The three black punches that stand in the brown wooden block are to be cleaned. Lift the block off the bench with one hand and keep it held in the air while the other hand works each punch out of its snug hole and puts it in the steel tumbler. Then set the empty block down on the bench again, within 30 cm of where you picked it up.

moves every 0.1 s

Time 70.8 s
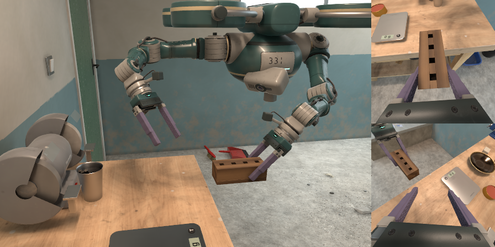C519 R489576435553574458445493417080e467522515 L546605441433573489484500599060e618558493

R531500501502479501500
R531500501502478501500
R531501501503478501500
R530501501503478501500
R529500502502478501500
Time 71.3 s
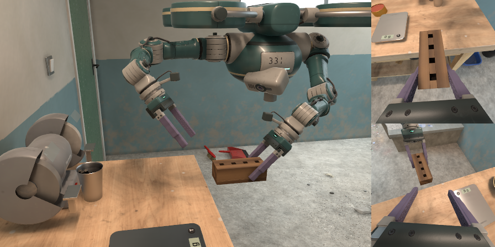C519 R504576436562576482478496403080e470521502 L546605441433573489484500599060e618558493

R529500501502478501500
R529500501502479501500e515496470 Le502500500
R528500501503480501500
R524500501502482501500
R518500501502486501500
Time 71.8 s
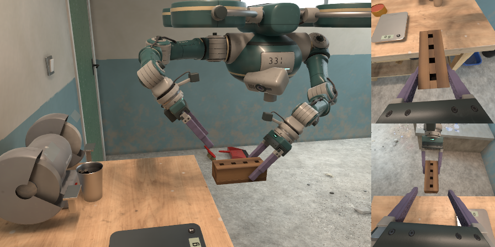C519 R517576437563577506511499401080e477520489 L546605441433573489484500599060e618558493

R512500501501491500500
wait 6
R499500500
hold
hold
hold
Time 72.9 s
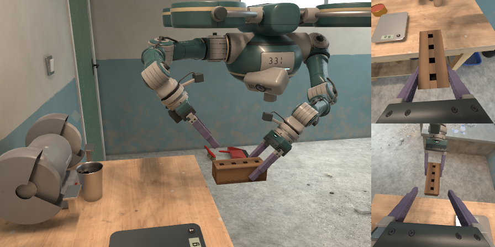C519 R519576437563577510516500401080e480520486 L546605441433573489484500599060e618558493

R502505500
R505512501
R509523502
R512532502
R515540502
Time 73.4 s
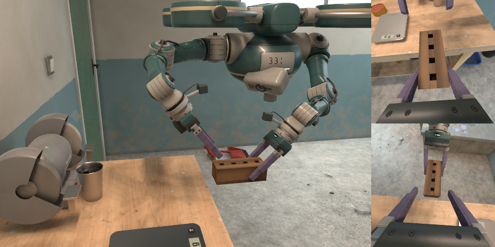C519 R521584437563577510516500401080e480523485 L546605441433573489484500599060e618558493

R517543503500501501500
R518541503
R517536503
R515528502
R513521502499500500460
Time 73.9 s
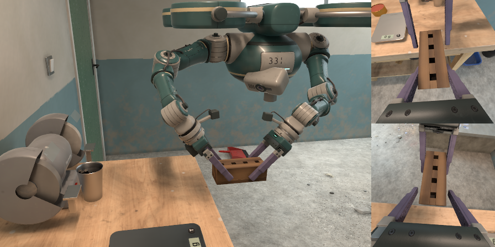C519 R530603439562578510515500401080e484530482 L546605441433573489484500599060e618558493

R510514501499500500460
R507508501500500500460
R503504500
hold
R500500500500500500460
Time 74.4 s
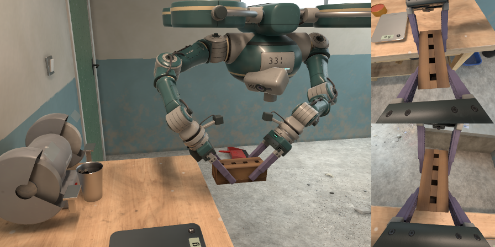C519 R533606439562578510515500401060e486532481 L546605441433573489484500599060e618558493

R500499500500500500460
R500499500500500500490
R500500500500500500490
R500500500500500500490
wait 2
L500499500499500501512
hold
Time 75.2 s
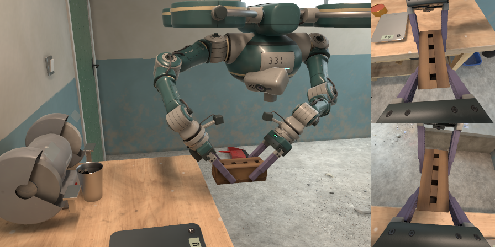C519 R533606439562578509515499401060e485532481 L546605442433573489484500599060e618558493

hold
hold
hold
hold
L503498500
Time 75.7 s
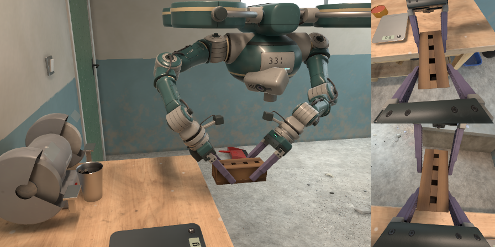C519 R532606439562578509515500401060e485532481 L546605442432572489484500599072e619559493

L507493501
L516484503500501500508
L525474506500502500500
R497499499500501499500 L533468509500505500500
R491499499500504499500 L538465513500508500500
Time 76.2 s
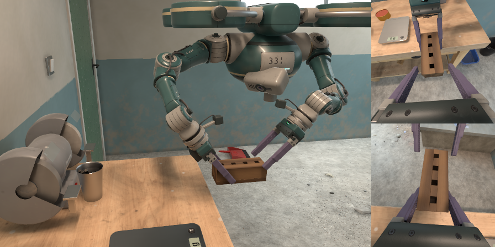C519 R532606439562578509514500401060e485532481 L556594444432572491488501599080e628560494

R482500499500509500500 L541463516500511500500
R473500500500514500500 L542463519501513500500
R467501500500517500500 L539466519501513500500
R462500500500519499500 L535471517500512500500
R460501499500520499500 L526478512500509500500
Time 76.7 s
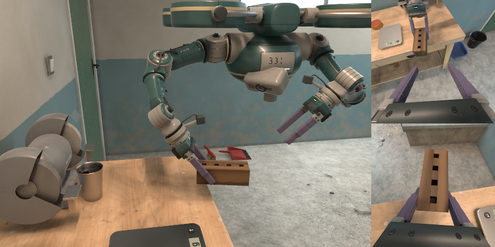C519 R518607439562578493489500401060e478531489 L574579452431573503506501600080e642556494

R459501500500520500500 L516486507500506500500
R460502499500520500500 L507493504501504500500
R461504499500520500500
R462509500500520500500
R465515500500520500500
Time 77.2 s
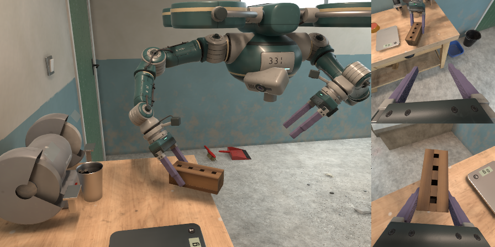C519 R499610439556578473457500410060e473529499 L577576454432573507510501599080e645554494

R470519500500518500500
R476521499500514500500
R484519499500509500500
R492516499500505500500
R497511500e504505494
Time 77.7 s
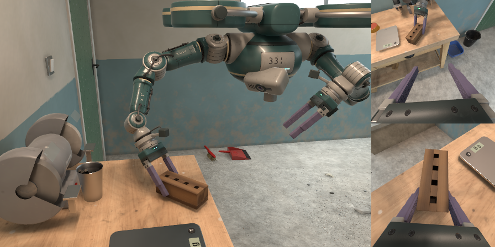C519 R491619439550578463441500419060e473533499 L577576454432573507510500599080e645554494

R500507500500501499500
R499503499
hold
hold
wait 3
R500498500 L500501500
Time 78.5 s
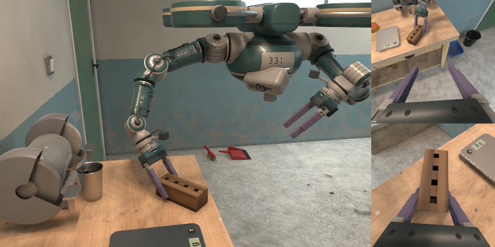C519 R491620439550578463441500419060e474534498 L577576454432573507510500599080e645554494

hold
R500498500
hold
hold
R500498500499500500512
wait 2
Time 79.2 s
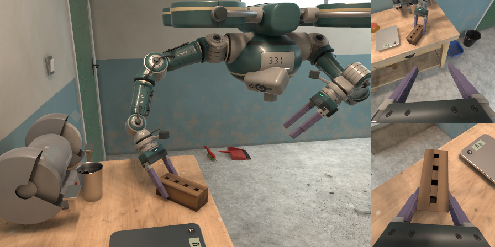C519 R491620439550578463441500419060e474534498 L577576454432573507510500599080e645554494

R500499499
hold
hold
R499498501
R496494503
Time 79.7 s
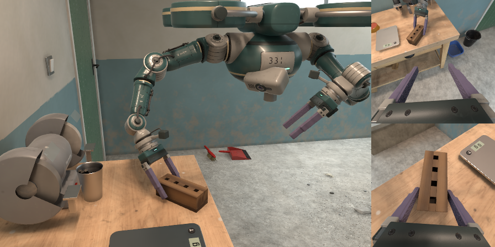C519 R490619439550578462441500419072e474534498 L577576454432573507510501599080e645554494

R492486506500500500508
R488477509
R486468510
R485461510
R486456510
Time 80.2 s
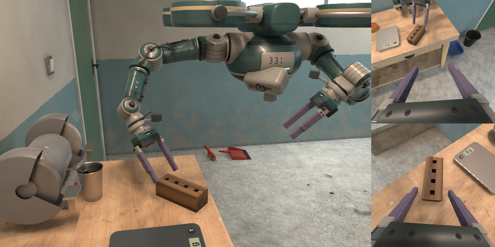C519 R485606443550578462441499420080e469526506 L577576454431573507510501599080e645554494

R488454509
R491458507
R494468504
R497481503
R499492501
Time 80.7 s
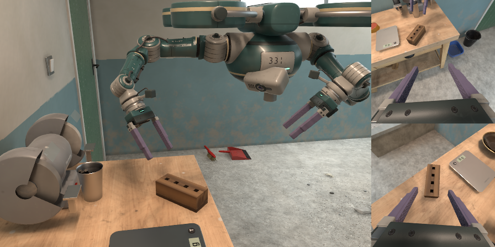C519 R481590446550578462441500420080e467520516 L577576454431573507510501599080e645554494

hold
hold
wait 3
R500501500
R501501500
hold
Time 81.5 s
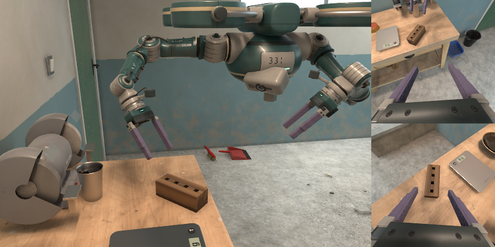C519 R481590446551578462441500419080e467520516 L577576454432573507510501599080e645554494

hold
hold
hold
hold
hold
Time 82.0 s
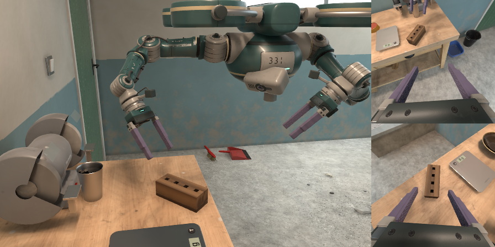C519 R481590446551578463441500419080e467520516 L577576454432573507510501599080e645554494

hold
hold
hold
hold
hold
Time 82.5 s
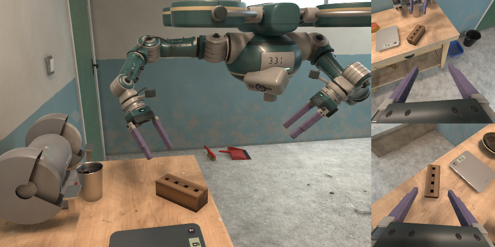C519 R481590446551578463441500419080e467520516 L577576454432573507510501599080e645554494

done
